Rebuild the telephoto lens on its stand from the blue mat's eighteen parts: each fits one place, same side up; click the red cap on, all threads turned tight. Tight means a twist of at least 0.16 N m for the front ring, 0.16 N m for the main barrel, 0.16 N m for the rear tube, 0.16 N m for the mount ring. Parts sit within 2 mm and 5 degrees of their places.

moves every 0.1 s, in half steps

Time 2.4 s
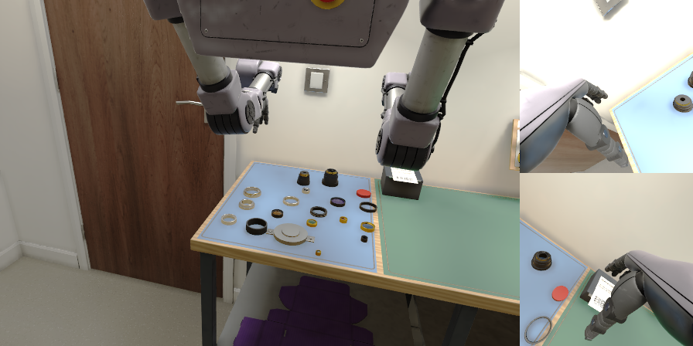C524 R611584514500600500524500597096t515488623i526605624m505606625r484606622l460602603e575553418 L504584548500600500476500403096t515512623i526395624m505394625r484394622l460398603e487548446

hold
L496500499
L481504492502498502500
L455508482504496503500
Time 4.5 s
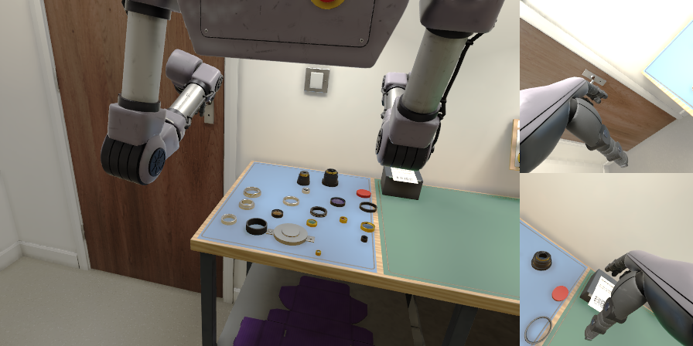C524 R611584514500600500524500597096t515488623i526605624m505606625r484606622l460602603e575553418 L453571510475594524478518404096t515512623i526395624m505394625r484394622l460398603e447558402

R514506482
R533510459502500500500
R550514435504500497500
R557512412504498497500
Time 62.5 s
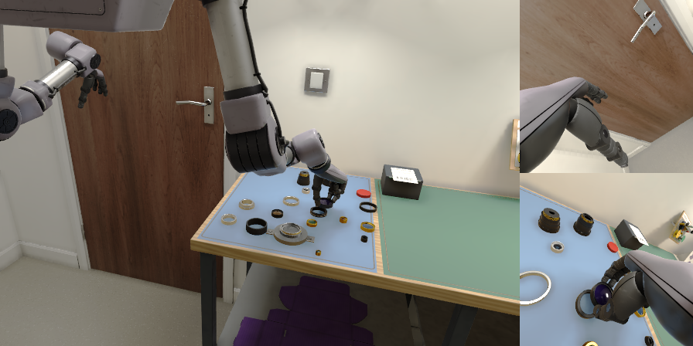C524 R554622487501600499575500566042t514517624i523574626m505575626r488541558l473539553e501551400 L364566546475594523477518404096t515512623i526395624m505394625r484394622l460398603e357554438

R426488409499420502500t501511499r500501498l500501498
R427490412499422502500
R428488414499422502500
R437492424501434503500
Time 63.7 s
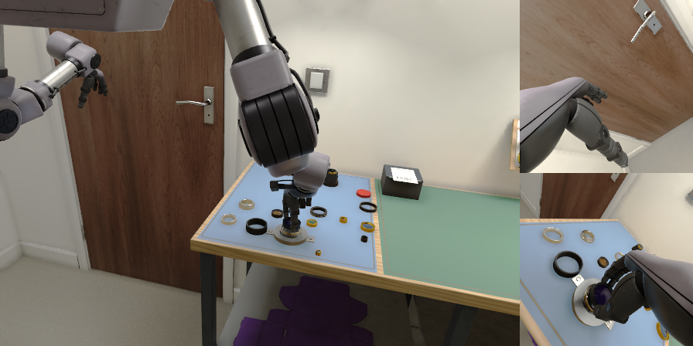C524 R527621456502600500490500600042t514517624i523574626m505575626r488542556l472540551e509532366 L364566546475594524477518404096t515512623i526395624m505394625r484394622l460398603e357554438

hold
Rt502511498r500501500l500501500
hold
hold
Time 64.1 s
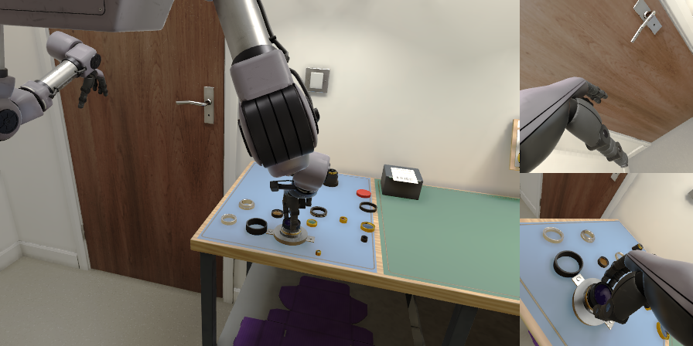C524 R527621456502600500490500600042t515517624i523574626m505575626r488543556l472540551e509532366 L364566546475594524477518404096t515512623i526395624m505394625r484394622l460398603e357554438

R499506502501506498500
R499512502501512496500
R497510501501518496500
R500506500501522498500
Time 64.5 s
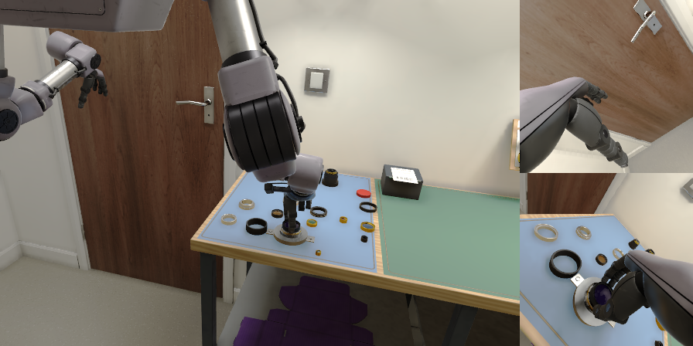C524 R527623456504600500501500600042t515517624i523574626m505575626r488543556l472540551e504534367 L364566546475594524477518404096t515512623i526395624m505394625r484394622l460398603e357554438

R500506500500528500500
R501508503500532500500
R499506502501520498500
hold
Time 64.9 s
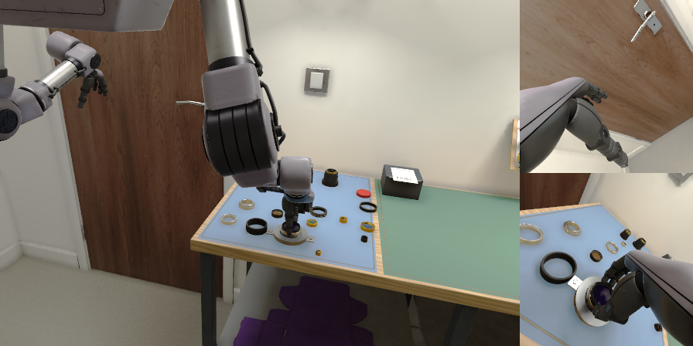C524 R527625456504600500518499598042t515517624i523574626m505574626r488543556l472540551e497537367 L364566546475594524477518404096t515512623i526395624m505394625r484394622l460398603e357554438

hold
R500500500498500499500
hold
hold
Rt500508499i500496499m500495498
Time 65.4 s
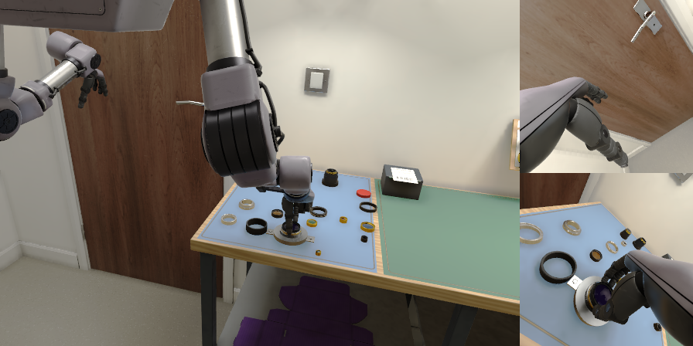C524 R527625456504600499518500598042t515517624i523574626m505574626r488543556l472540551e496537367 L364566546475594524477518404096t515512623i526395624m505394625r484394622l460398603e357554438

R500500500500502500500t500503500i500499500m500498500
Rt500499500i500501500m500501500
R500500500500502500500
R500498500t500499500i500501500m500501500
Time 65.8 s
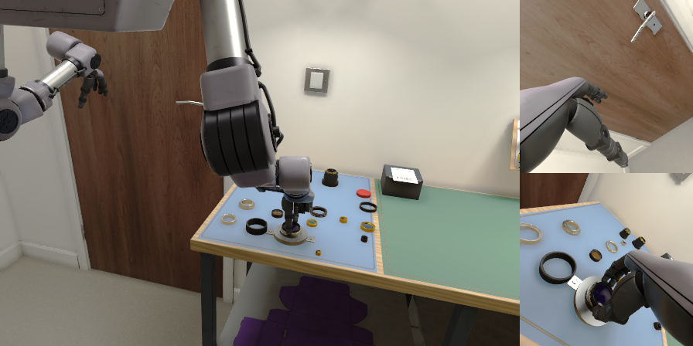C524 R527625456504600499519500598045t515515624i523575626m505576626r488543556l472540551e496537367 L364566546475594524477518404096t515512623i526395624m505394625r484394622l460398603e357554438

R500496500i500501500m500501500
R500490500t500497500i500503500m500503500
R497484501500498500500t500494500i501508500m500507500r500499503l500499502
R481478505502488501500t500491500i501511500m500510500r500498506l500499504
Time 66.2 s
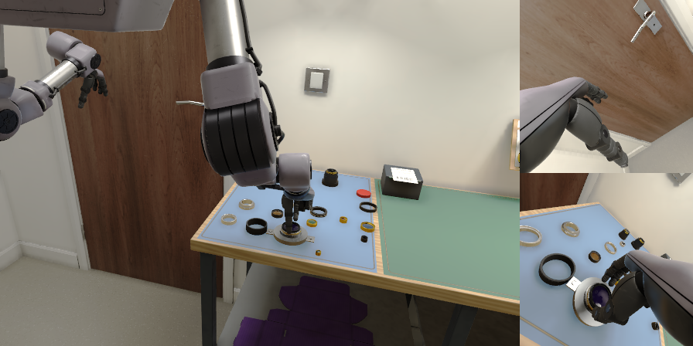C524 R527622457504600499519500598052t515512624i523578626m505579626r488543556l472540552e496536366 L364566546475594524477518404096t515512623i526395624m505394625r484394622l460398603e357554438

R461478513501476503500t500490500i501511500m500511500r500497507l500499504
R436486521499464502500t500494500i501507500r500498506l500499504
R418494529499454502500r500499504l500499504
R401500535499448504500l500499503
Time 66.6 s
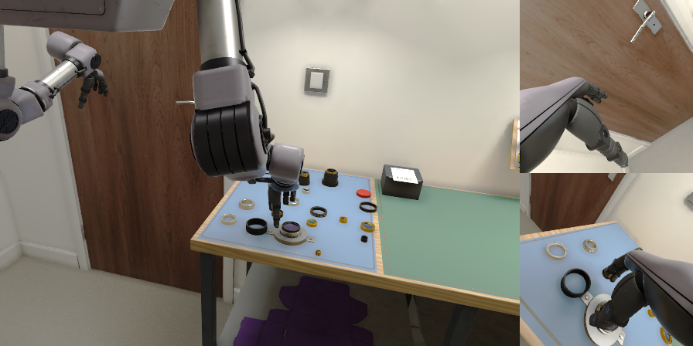C524 R514619461504600500493500600071t515503624i524589626m505590626r489540564l473539557e491538367 L364566546475594524477518404096t515512623i526395624m505394625r484394622l460398603e358554438

R396502537499444504500l500499502
R398502538500444504500r500500501
R404504534500448506500
R423506526498460506500
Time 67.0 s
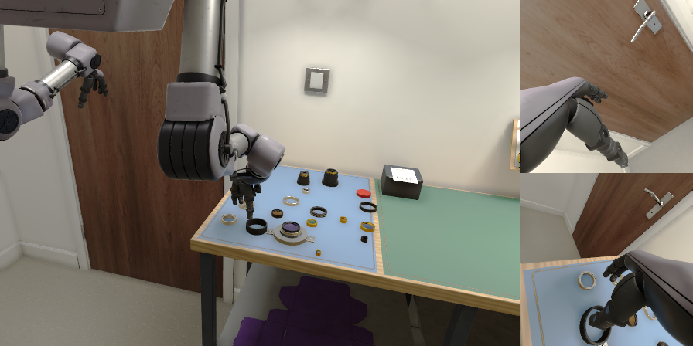C524 R493620469501600501455500589072t515503624i524590626m505590626r489540566l473538559e477545377 L364566546475594524477518404096t515512623i526395624m505394625r484394622l460398603e358554438

R443508521499470504500
R467512513499482502500
R484514507
R494512500
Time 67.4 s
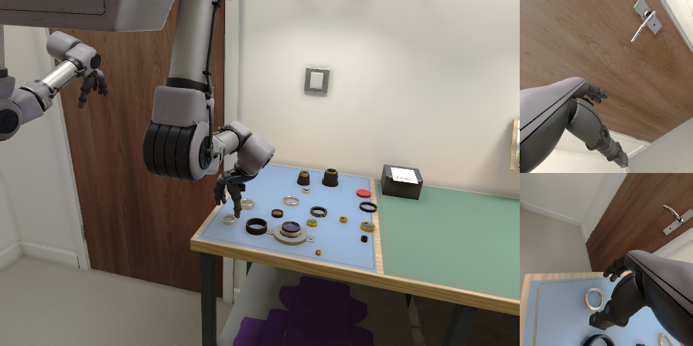C524 R484622472500600500442500581072t515503624i524590626m505590626r489540566l473538559e471548384 L364566546475594524477518404096t515512623i526395624m505394625r484394622l460398603e358554438

R497506501
hold
hold
hold
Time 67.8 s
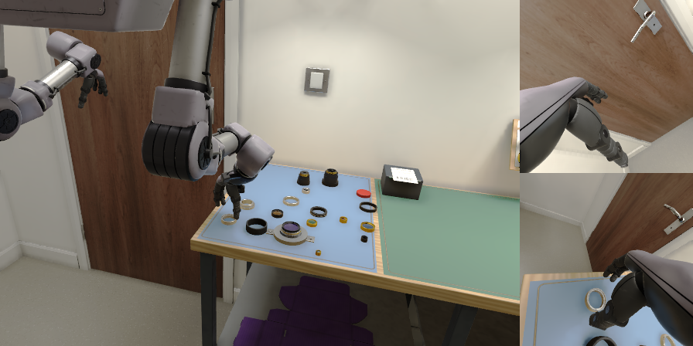C524 R484623472500600500442500581072t515503624i524590626m505590626r489540566l473538559e471548384 L364566546475594524477518404096t515512623i526395624m505394625r484394622l460398603e357554438

R500508500t500502500m500498500
R502516501t500505500i500497500m500495500
R502520501t500505500
R500522500t500505500i500497500m500495500
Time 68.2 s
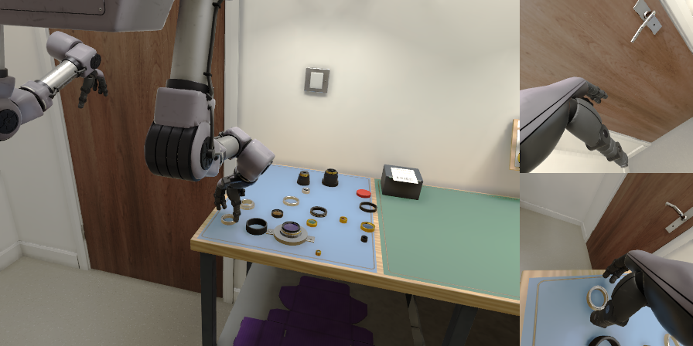C524 R484627472500600500442500581064t515507624i524587626m505585626r489540566l473538559e472548385 L364566546475594524477518404096t515512623i526395624m505394625r484394622l460398603e357554438

R501522498t500505500i500496500m500495500
R500518500m500495500
R500510500t500504500i500496500m500495500
R500504500t500504500i500496500m500494500
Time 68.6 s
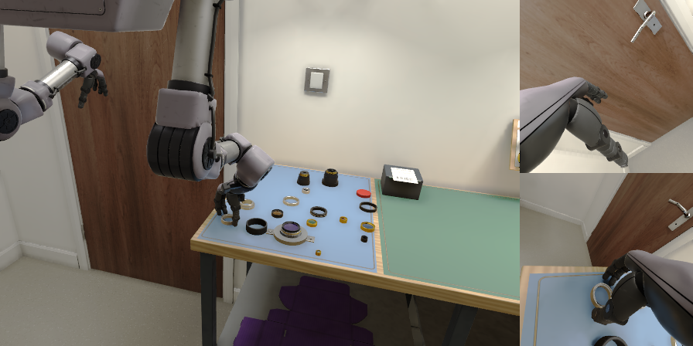C524 R484630472500600500442500581054t515512624i524583626m505579626r489540566l473538559e472549386 L364566546475594524477518404096t515512623i526395624m505394625r484394622l460398603e357554438

R500502500t500504500i500496500m500494500
Rt500504500i500496500m500494500
Rt500504500i500495500m500494500
Rt500504500i500495500m500494500
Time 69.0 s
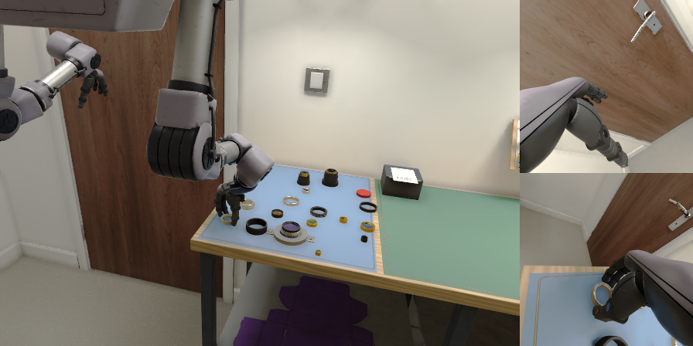C524 R484630472500600500442500581043t515516624i523577626m505572626r489540566l473538559e472549386 L364566546475594524477518404096t515512623i526395624m505394625r484394622l460398603e357554438

Rt500504500i499494500m500497500
Rt500499500i499494500m500500499
Ri499494500m500500499
hold
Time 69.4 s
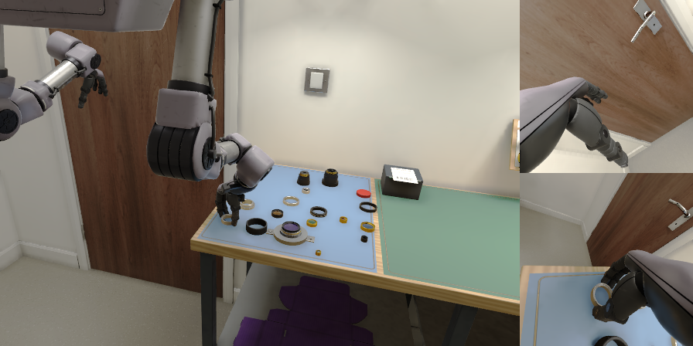C524 R484630472500600500442500581041t515515625i523571626m505571625r489540566l473538559e472549386 L364566546475594524477518404096t515512623i526395624m505394625r484394622l460398603e357554438

R500498500t500507499i500498499m500496499
R500492500t500510499m500495499r500500497l500500498
R500484500t500507499m500497499
R505470498r500500497l500500497
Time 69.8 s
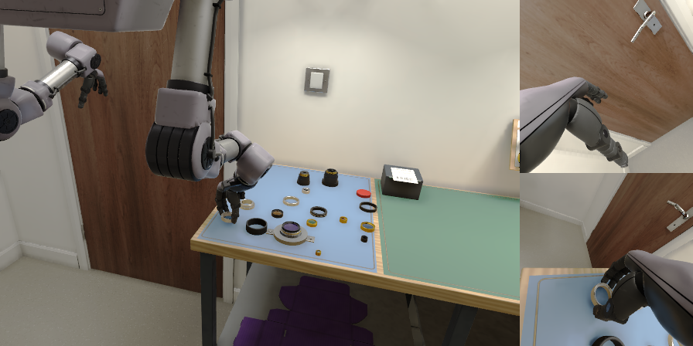C524 R484627472500600500442500582039t515517624i523571625m505571625r489540563l473538557e472549386 L364566546475594524477518404096t515512623i526395624m505394625r484394622l460398603e357554438

R517460494500498500500t501507499i500497499m500496499r500500497
R542462484l500500498
R567470476i500497500r500501498l500501498
R589478470t500508499r500501498
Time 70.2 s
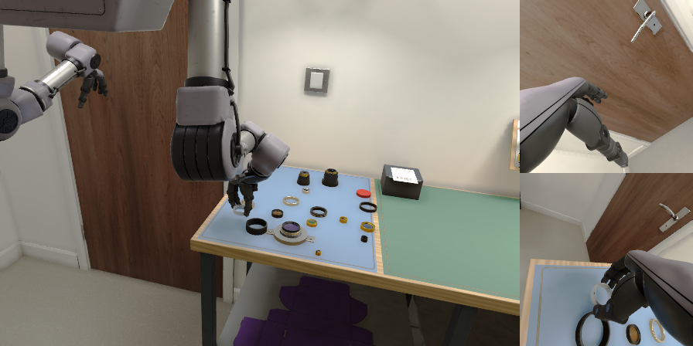C524 R495620468500600500441500581039t515517624i523571625m505571625r489540560l473538555e483546379 L364566546475594524477518404096t515512623i526395624m505394625r484394622l460398603e357554438

R599486465501500498500m500495499r500501498l500501498
R604488463i500496499r500501498l500501498
R596490466r500501498
R584494472t501509499l500501499
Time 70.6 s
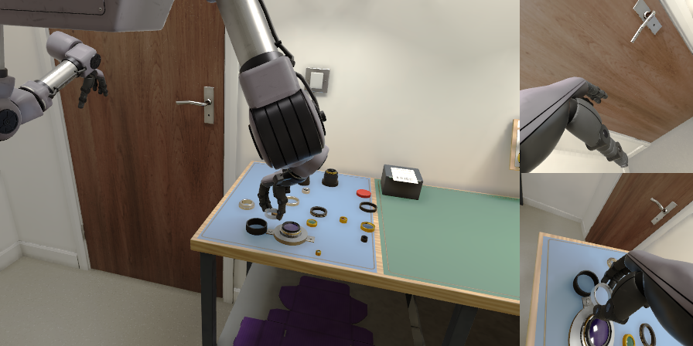C524 R517617460501600501441500581038t515517624i523571625m505570625r488542558l472539552e512534372 L364566546475594524477518404096t515512623i526395624m505394625r484394622l460398603e357554438

R569498475502500501500
R550504481r500501499l500500499
R537510486501500498500l500500499
R517512496
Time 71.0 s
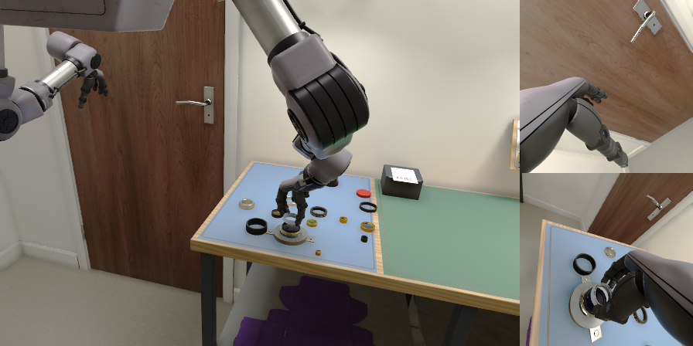C524 R527618456501600501441500581038t515517624i523571625m505570625r488543557l472540551e526526372 L364566546475594524477518404096t515512623i526395624m505394625r484394622l460398603e357554438

R503512499m500495498r500500499
R500510500
hold
hold
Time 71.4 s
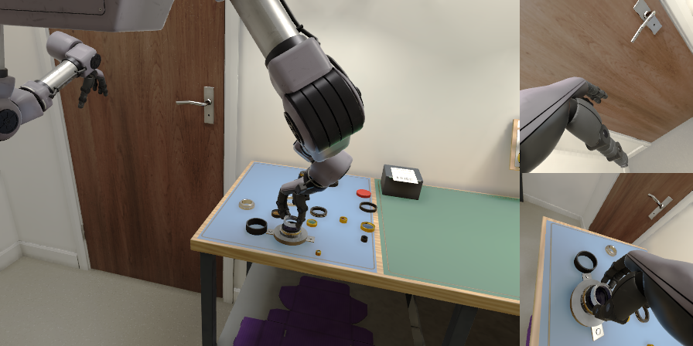C524 R527620456501600501441500581038t515517624i523571625m505570625r488543556l472540551e525527373 L364566546475594524477518404096t515512623i526395624m505394625r484394622l460398603e357554438

R500500500
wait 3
R498502499503500497500
R496504499505502493500
R496506499502506494500
R500508500501512498500
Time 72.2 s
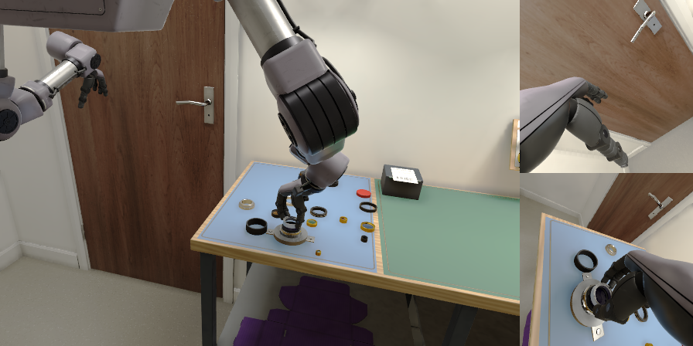C524 R527621456505600503443500582038t515517624i523571625m505570625r488543556l472540551e522528371 L364566546475594524477518404096t515512623i526395624m505394625r484394622l460398603e357554438

R502508501500518500500
R500506500500524500500
R498504499500528500500
R500504500500528500500
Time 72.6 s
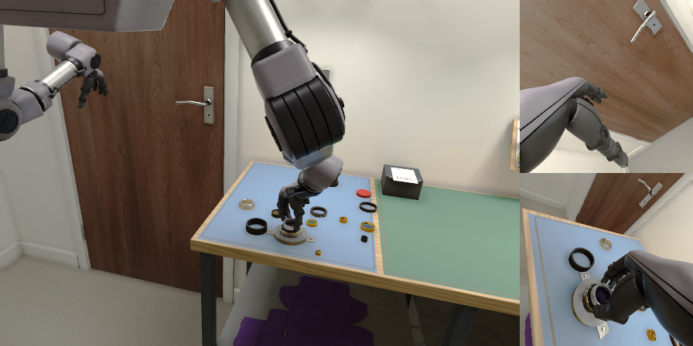C524 R527622456505600502458500591038t515517624i523571625m505570625r488543556l472540551e517530369 L364566546475594524477518404096t515512623i526395624m505394625r484394622l460398603e357554438

R500504500501520498500
R500502500
hold
hold
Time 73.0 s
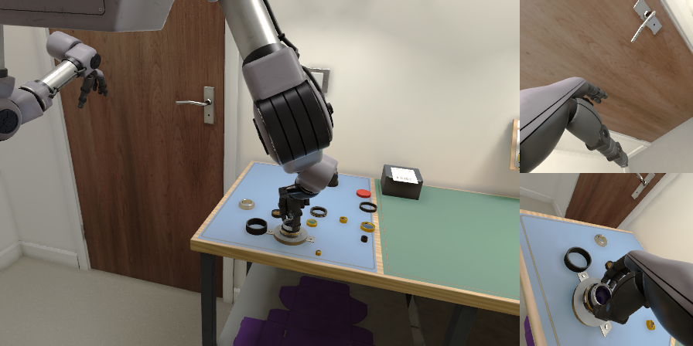C524 R527623456506600502466500594038t515517624i523571625m505570625r488543556l472540551e514531368 L364566546475594524477518404096t515512623i526395624m505394625r484394622l460398603e357554438

hold
Rt500507499i500497500m500496499
R500500500499502502500t500502500i500499500m500499500
Rt500499500i500501500m500501500
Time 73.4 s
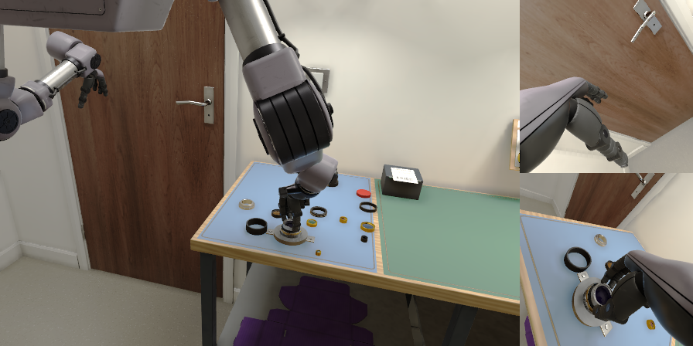C524 R527623456505600502467500594040t515516624i523571625m505571625r488543556l472540551e514531368 L364566546475594524477518404096t515512623i526395624m505394625r484394622l460398603e357554438

R500500500500502500500
Rt500499500i500501500m500501500
R500496500t500499500i500501500m500501500
R500490500t500497500i500503500m500503500
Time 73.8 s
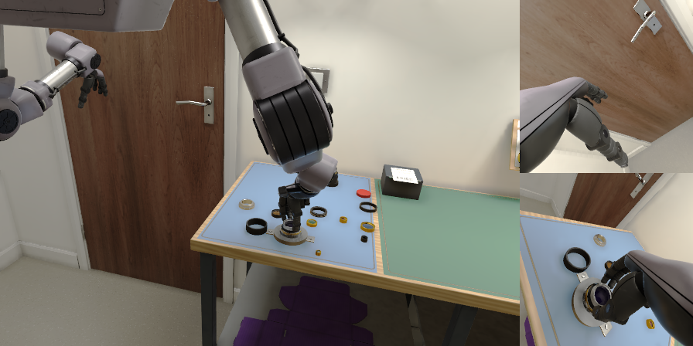C524 R527622456505600502468500595043t515515624i523573625m505572625r488543556l472540551e514531368 L364566546475594524477518404096t515512623i526395624m505394625r484394622l460398603e357554438

R504484500t500494500i501508500m500508500r500499503l500499502
R520480503t500492500i501511500m500512500r500498506l500499504
R541478511t500491500i501512500m500513500r500497507l500499504
R566486517499502502500t500495500r500499506l500499505
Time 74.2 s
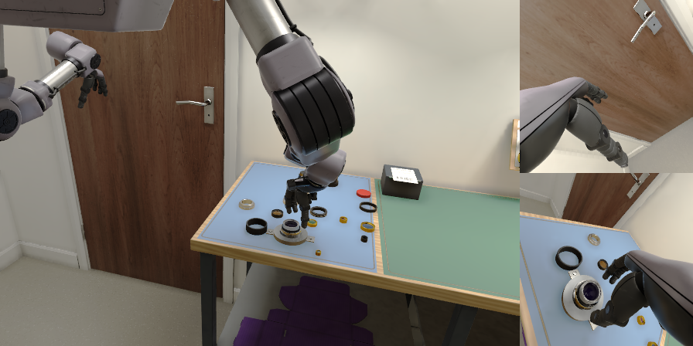C524 R533618458505600502468500595065t515506624i524585625m505586625r489540562l473539555e520527368 L364566546475594524477518404096t515512623i526395624m505394625r484394622l460398603e357554438

R584496521499504504500t500498500m500504500r500500504l500499504
R601502526l500499503
R608504526499502502500t500501500
R608506526499504504500r500500501l500500501
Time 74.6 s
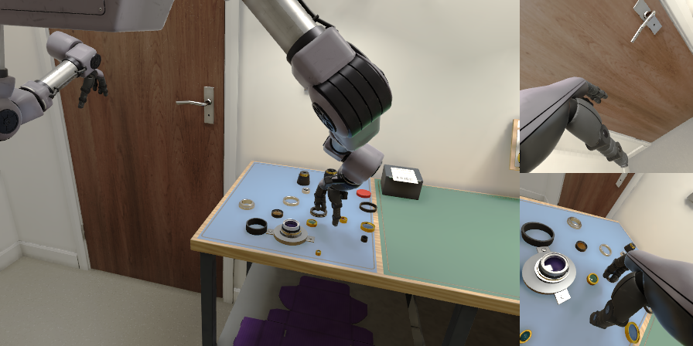C524 R556619463502600501470500595067t515505624i524587625m505588625r489540565l473537559e535523379 L364566546475594524477518404096t515512623i526395624m505394625r484394622l460398603e357554438

R608506526499504504500
R603504527499504502500
R596506524
R578508519499502502500
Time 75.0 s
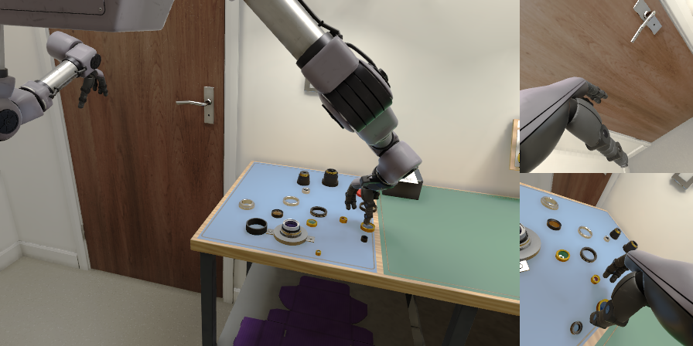C524 R578620468500600501472499596067t515506624i524587625m505588625r489540566l473538559e541526395 L364566546475594524477518404096t515512623i526395624m505394625r484394622l460398603e358554438

R554510514
R531514508498502499500
R514514503
R504510500
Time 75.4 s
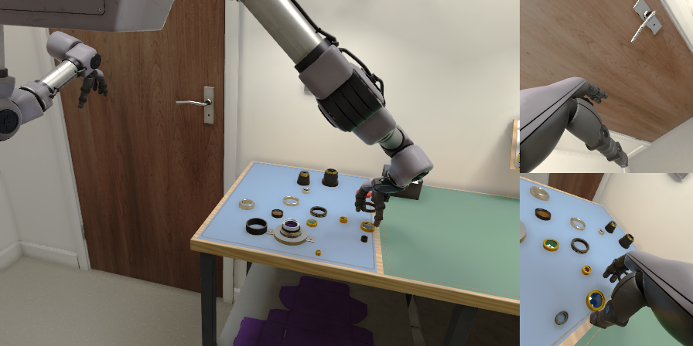C524 R584623470500600500473500596067t515506624i524587625m505588625r489540566l473538559e541529405 L364566546475594524477518404096t515512623i526395624m505394625r484394622l460398603e358554438

R503506499
hold
hold
hold
R500506500t500504500i500497500m500497500
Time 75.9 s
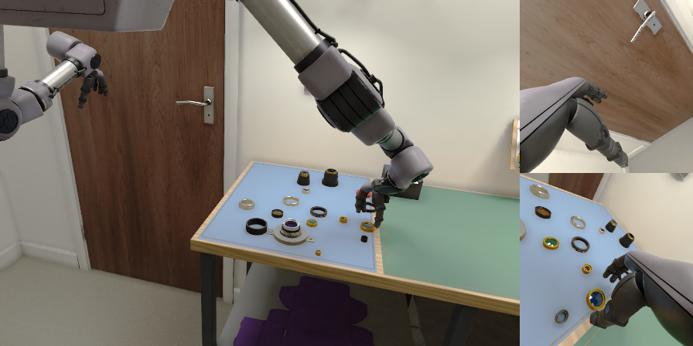C524 R584623470500600500473500596067t515506624i524587625m505588625r489540566l473538559e541529406 L364566546475594524477518404096t515512623i526395624m505394625r484394622l460398603e357554438

R501516498t500505500i500495500m500495500
R501522498t500505500m500495500
R500524500t500505500i500495500m500495500
R500520500t500504500i500495500m500495500
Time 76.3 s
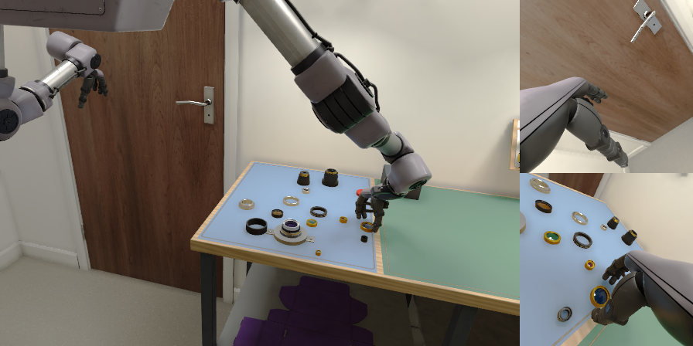C524 R584628470500600500473500596054t515512624i524581625m505582625r489540566l473538559e540531411 L364566546475594524477518404096t515512623i526395624m505394625r484394622l460398603e358554438

R500516500t500504500i500495500m500495500
R500510500t500504500i500495500m500495500
R499506502t500504500i500495500m500495500
Rt500504500i500495500m500495500
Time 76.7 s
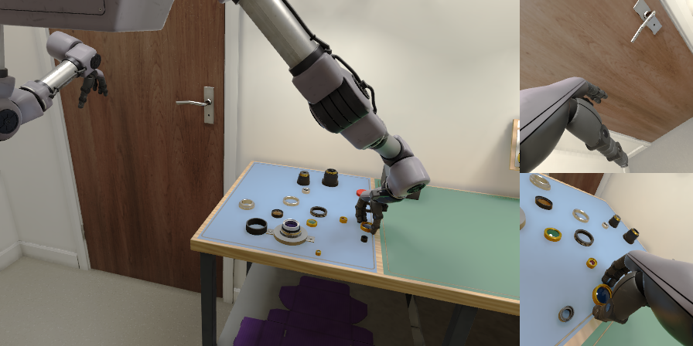C524 R584630470500600500473500596043t515517624i523575625m505575625r489540566l473538559e539532414 L364566546475594524477518404096t515512623i526395624m505394625r484394622l460398603e358554438

Rt500504500i500495500m500495500
Rt500504500i500495500m500495500
R501500498t500504500i500495500m500495500
Rt499500500i500495500m500498500
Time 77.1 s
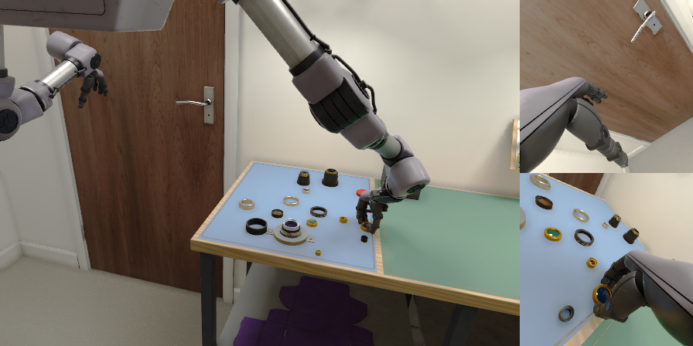C524 R584630469500600500473500596036t515519625i522570626m505570626r489540566l473538559e539532414 L364566546475594524477518404096t515512623i526395624m505394625r484394622l460398603e357554438

Rt500502500i500499500
Rt500507499i500498499m500497499r500500498l500500499
Rt501509499r500500497l500500497
R500498500t501507499m500498499
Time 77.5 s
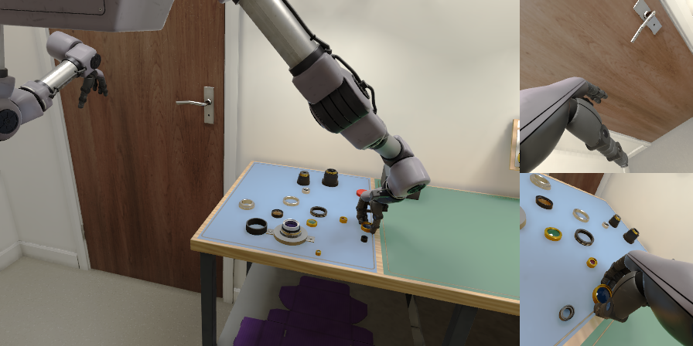C524 R584630469500600500473500596035t515520625i522569625m505570626r489540564l473538557e539532414 L364566546475594524477518404096t515512623i526395624m505394625r484394622l460398603e357554438

R500490500t501507499i500497500m500496499r500500497
R498482499r500500497l500500498
R481474495i500496499l500500498
R459470491r500501498l500500498
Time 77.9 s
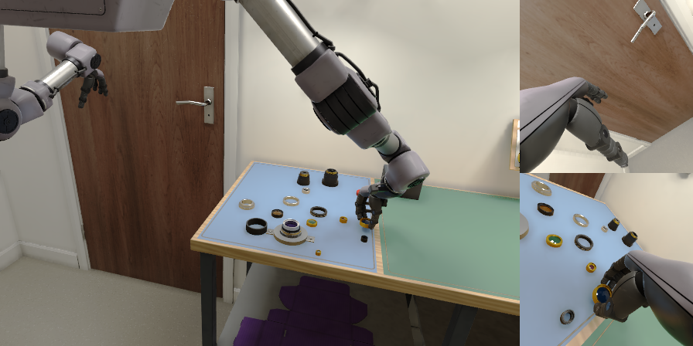C524 R581625469500600500473500596034t516520624i522569625m505570626r489540561l473538555e540531407 L364566546475594524477518404096t515512623i526395624m505394625r484394622l460398603e357554438

R432472482
R412478479t500508499r500501498l500501498
R392478476t500509498i500496499m500495498r500501498
R382478474t500510498r500501498l500501498
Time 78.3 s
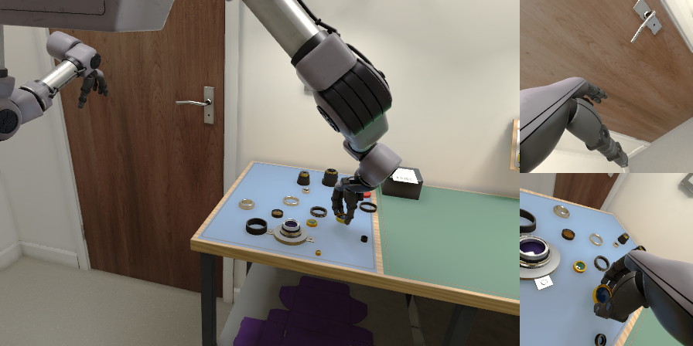C524 R561620464501600499473501596034t515520624i522569625m505570625r488542558l473539553e538525386 L364566546475594524477518404096t515512623i526395624m505394625r484394622l460398603e357554438

R382478472r500501498
R382478474r500501498l500501499
R393480476m500495499l500501499
R409486480500500500500
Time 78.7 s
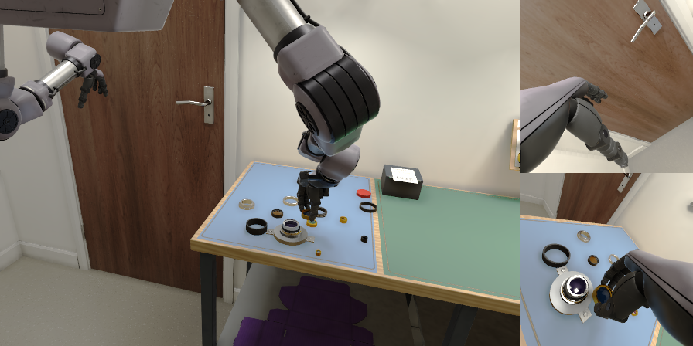C524 R536615458501600500473500596034t515521624i522569625m505570625r488543556l472540551e528523371 L364566546475594524477518404096t515512623i526395624m505394625r484394622l460398603e357554438

R433494485
R453502488
R475510493
R490514498
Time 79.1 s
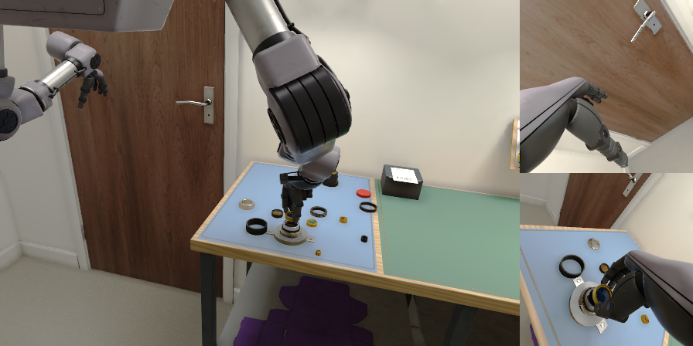C524 R527616456501600500473501596034t515521624i522569625m505570626r488543556l472540551e519526366 L364566546475594524477518404096t515512623i526395624m505394625r484394622l460398603e357554438

R497512501
hold
hold
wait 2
Rt502509498
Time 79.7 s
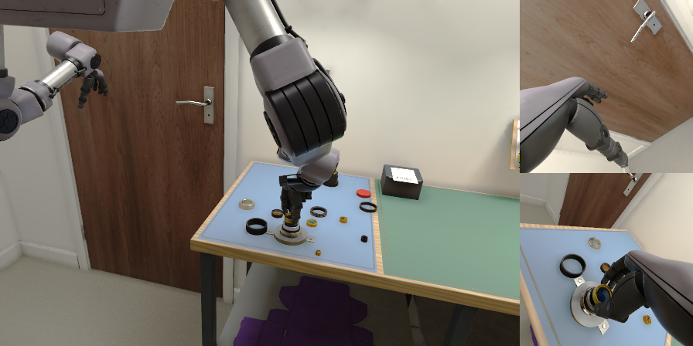C524 R527618456501600500473501596034t515521624i522569625m505570626r488543556l472540551e517527367 L364566546475594524477518404096t515512623i526395624m505394625r484394622l460398603e357554438

hold
hold
R498502499504500495500
R499504497505500491500t500508499
